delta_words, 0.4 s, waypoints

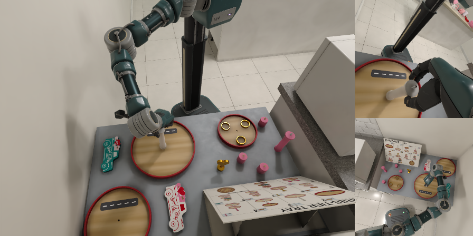R -86 650 410, 0 100 0, 36 0 93, 37, tips 13 17 125, 24 69 126, 6 70 125, -10 43 56, -22 42 50. Base. Camera 1579, -2 81 58, 100 3 0

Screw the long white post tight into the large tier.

R right 1 up 1 ccw 22 open 7t501500499i500507500m500505500r500498505l500498504 B500500500
